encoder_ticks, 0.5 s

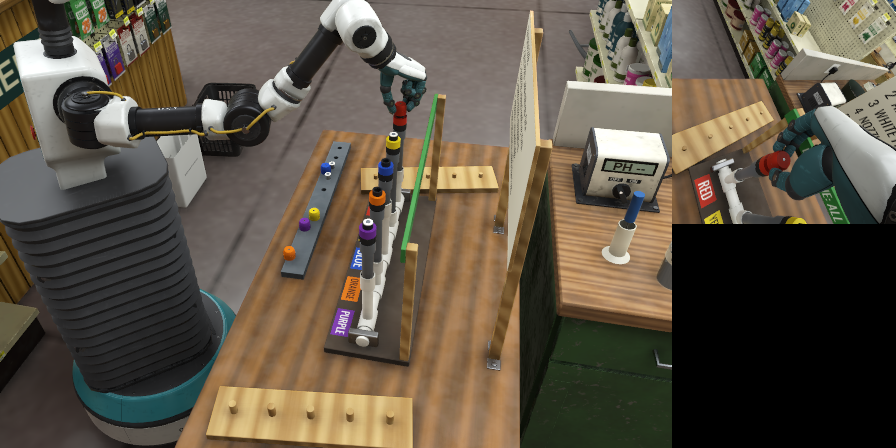R joints 89 27 57 19 -105 -15, 624 -471 298, 0 0 -100, 100 -1 0, 19, tips 15 28 124, 24 61 125, 6 63 125, -10 42 56, -22 42 51. Torso joints 267. Base. Camera 31 -1376 906, 33 68 -65, 89 -46 -3
3063,2359,2692,2263,851,1877,19,15,28,124,24,61,125,6,63,125,-10,42,56,-22,42,51,267,0,0,2048

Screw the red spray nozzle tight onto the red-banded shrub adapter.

3054,2362,2701,2270,853,1879,4,16,40,121,23,56,123,6,58,123,-11,42,57,-21,41,51,267,0,0,2048
